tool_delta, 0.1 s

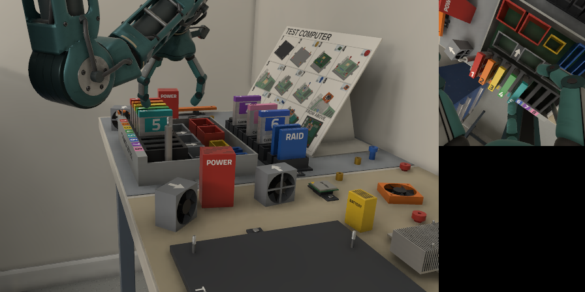R -103 191 921, -10 96 27, 32 29 -90, 139, tips 0 -116 131, 51 29 152, -51 29 152. Base. Camera 331, 1 32 95, 100 -3 0

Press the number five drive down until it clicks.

R516500507500500500501t500500501i500500500m500500500 B500500500
